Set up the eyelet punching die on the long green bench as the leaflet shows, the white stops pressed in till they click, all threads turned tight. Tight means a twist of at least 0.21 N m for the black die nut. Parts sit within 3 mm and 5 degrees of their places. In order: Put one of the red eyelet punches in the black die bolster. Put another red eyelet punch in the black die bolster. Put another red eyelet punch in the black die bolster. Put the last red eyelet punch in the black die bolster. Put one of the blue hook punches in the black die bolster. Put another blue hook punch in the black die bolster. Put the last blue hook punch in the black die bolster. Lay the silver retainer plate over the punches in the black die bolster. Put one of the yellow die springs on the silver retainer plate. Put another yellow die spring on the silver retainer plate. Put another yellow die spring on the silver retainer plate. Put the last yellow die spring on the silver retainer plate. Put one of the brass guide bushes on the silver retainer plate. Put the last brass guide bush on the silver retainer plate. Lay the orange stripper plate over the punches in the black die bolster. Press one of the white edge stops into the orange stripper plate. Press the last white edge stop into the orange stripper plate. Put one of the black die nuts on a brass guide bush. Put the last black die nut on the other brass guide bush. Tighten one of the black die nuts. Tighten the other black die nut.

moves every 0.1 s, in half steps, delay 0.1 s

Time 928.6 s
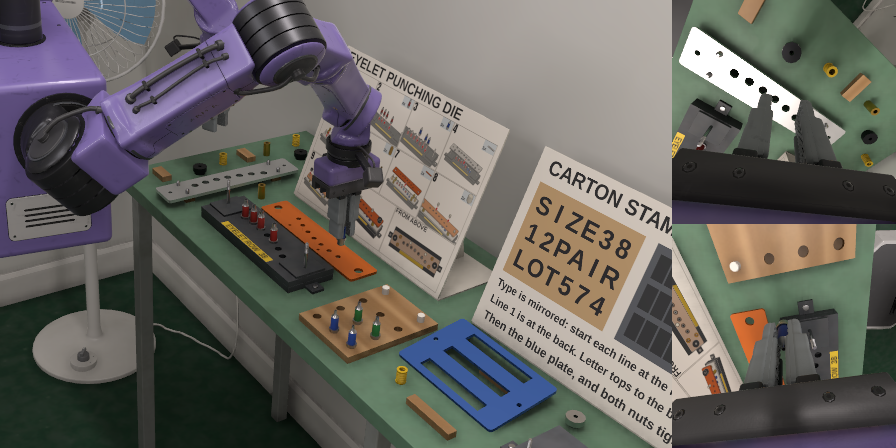C529 R515701601501600500419500442011e490600535 L457700691500600500548500588026e401585677

R410500591
R410498591e474502575
R412500590
R420510583
R431520571
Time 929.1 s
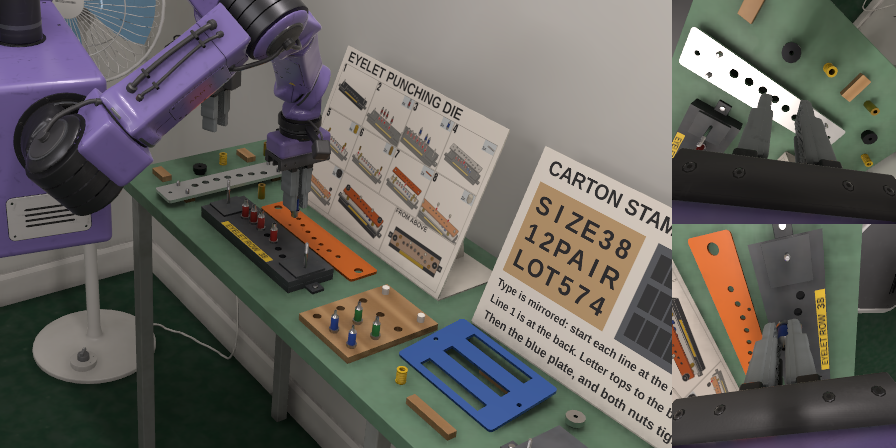C529 R494701623501600500419500442011e483599556 L457700692500600500548500588026e401585677

R454528547
R477530524
R494522506
hold
hold
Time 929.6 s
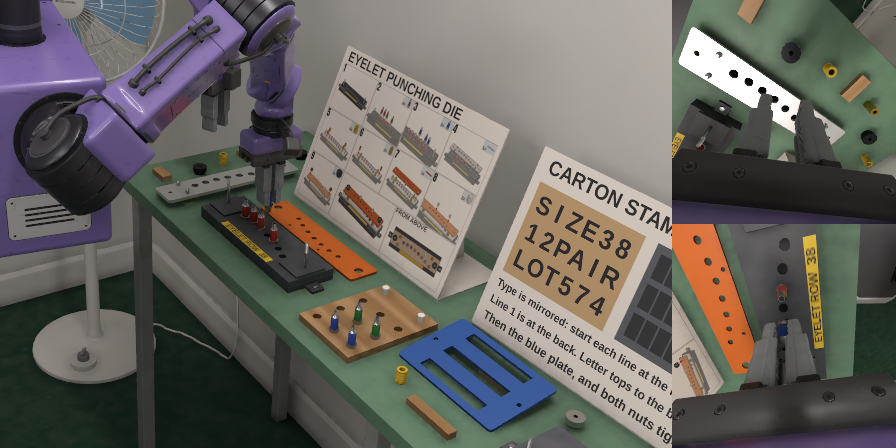C529 R486707630500600500419500442011e481602563 L457701692500600500548500588026e401585677

hold
hold
R500512500
R500528500
R500546500
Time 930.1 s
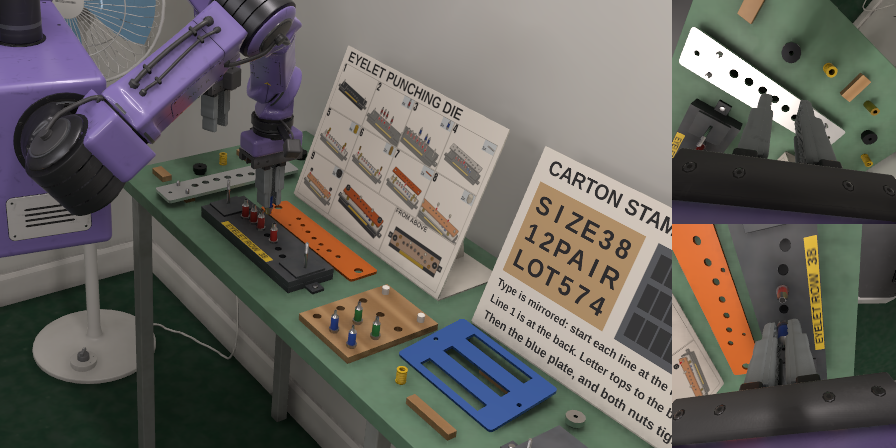C529 R486708630500600500419500442011e481603564 L457700692500600500548500588026e401585677

R498556501
R500550500
R499540498
R500528500
R500524500
